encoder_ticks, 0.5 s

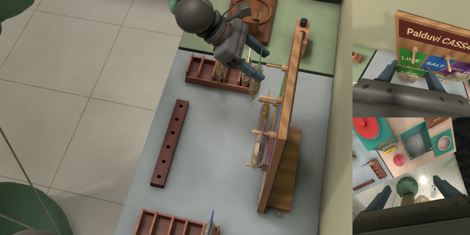R joints 131 50 -108 105 -61 97 -127, 694 -256 1227, 0 0 -100, 0 -100 0, 110. L joints 85 81 -80 127 46 -67 65, 731 473 1024, 79 15 -60, 19 -98 0, 69. Torso joints 565. Base. Camera 902 -349 1950, -25 52 -81, 90 43 -1
3544,2612,820,3239,1350,3157,601,110,3014,2973,1143,3496,2568,1283,2788,69,565,0,0,2048

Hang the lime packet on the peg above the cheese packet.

3544,2612,820,3239,1350,3157,601,110,3013,2968,1144,3489,2566,1284,2786,68,565,0,0,2048
